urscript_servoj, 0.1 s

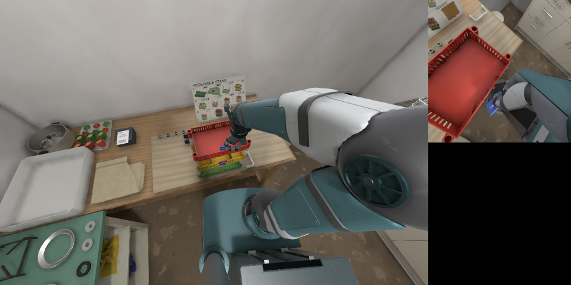R joints -12 -8 143 44 96, 334 94 368, -4 60 -80, 11 -79 -60, 0, tips 21 54 116, 20 41 64, 5 41 112. Torso joints 817. Base. Head -4 58. Camera 1 169 935, 54 -3 -84, -6 -100 0
servoj([-0.2157, -0.1458, 2.4919, 0.7615, 1.6711])
rq_move(255)
set_thumb([0.021, 0.054, 0.116])
set_index([0.020, 0.041, 0.064])
set_middle([0.005, 0.041, 0.112])
set_torso([0.817])
set_base([0.000, 0.000, 0.0000])
set_head([-0.0636, 1.0064])

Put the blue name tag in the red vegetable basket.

servoj([-0.2180, -0.1545, 2.4978, 0.7629, 1.6732])
set_thumb([0.019, 0.056, 0.114])
set_index([0.020, 0.041, 0.065])
set_middle([0.006, 0.038, 0.110])
set_base([0.000, 0.000, -0.0010])
